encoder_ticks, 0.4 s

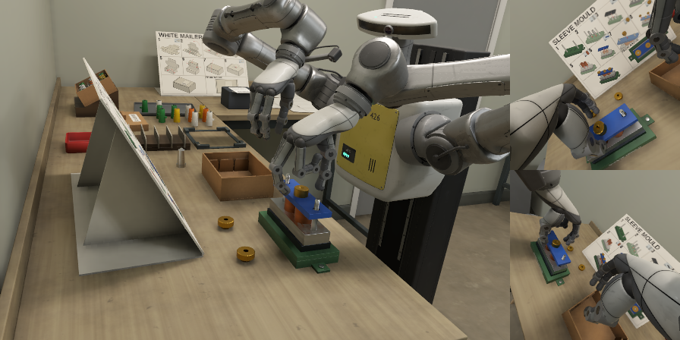R joints 110 35 -62 102 -97 86 -112, 470 114 155, 0 0 -100, 90 44 0, 40, tips 14 23 134, 26 80 135, 7 79 135, -11 43 71. L joints -21 124 39 137 88 -56 66, 501 305 114, 0 0 -100, -100 6 0, 52, tips 13 -17 134, 26 -86 135, 7 -85 135, -11 -43 72. Torso joints 496. Base. Camera 882 892 388, -41 -84 -35, -91 41 8
3302,2446,1346,3210,939,3027,771,40,14,23,134,26,80,135,7,79,135,-11,43,71,1808,3458,2493,3609,3053,1416,2799,52,13,-17,134,26,-86,135,7,-85,135,-11,-43,72,496,0,0,2048

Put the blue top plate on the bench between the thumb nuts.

3302,2445,1346,3211,939,3027,771,41,14,22,134,26,80,135,7,79,135,-11,43,71,1786,3459,2474,3625,3007,1440,2825,53,13,-16,134,26,-86,135,7,-86,135,-11,-44,71,496,0,0,2048
